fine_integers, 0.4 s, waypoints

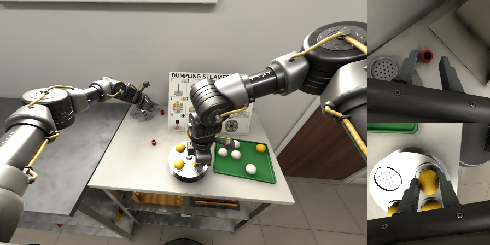R 413 -21 100, 0 0 -100, -99 -15 0, 32. L 773 217 60, 44 -56 -71, -79 -62 0, 38. Base. Camera 132 9 583, 71 7 -70, 9 -100 0
41305,-2131,10010,-23829,20472,-48,3225,77265,21715,6045,23617,-11490,9808,3750,0,0,0

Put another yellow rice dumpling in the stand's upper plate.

41281,-2174,9153,-23741,20578,-47,3071,77273,21626,6053,23621,-11499,9801,3750,8,0,1
